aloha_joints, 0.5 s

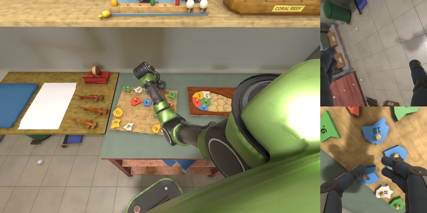R joints 4 25 83 -37 -92 -116, 630 -326 89, 0 0 -100, -27 96 0, 27, tips 0 -22 145, 12 22 147, -12 21 147. L joints 85 -12 113 0 -108 -64, 189 526 2, 59 14 -80, -72 -36 -60, 126, tips 0 75 145, 12 -74 147, -12 -74 147. Torso joints 625. Base. Head -32 56. Camera 93 -37 819, 47 -30 -83, -53 -85 0
[1.485, -0.213, 1.980, 0.002, -1.891, -1.111, 1.00, 0.000, 0.075, 0.145, 0.012, -0.074, 0.147, -0.012, -0.074, 0.147, 0.070, 0.441, 1.441, -0.653, -1.603, -2.027, 0.21, 0.000, -0.022, 0.145, 0.012, 0.022, 0.147, -0.012, 0.021, 0.147, 0.625, 0.000, 0.000, 0.000, -0.557, 0.977]

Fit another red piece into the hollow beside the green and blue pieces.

[1.486, -0.213, 1.980, 0.002, -1.892, -1.113, 1.00, 0.000, 0.075, 0.145, 0.012, -0.074, 0.147, -0.012, -0.074, 0.147, -0.128, 0.581, 1.142, -0.654, -1.475, -1.934, 0.22, 0.000, -0.023, 0.145, 0.012, 0.022, 0.147, -0.012, 0.021, 0.147, 0.625, 0.000, 0.000, 0.000, -0.557, 0.977]
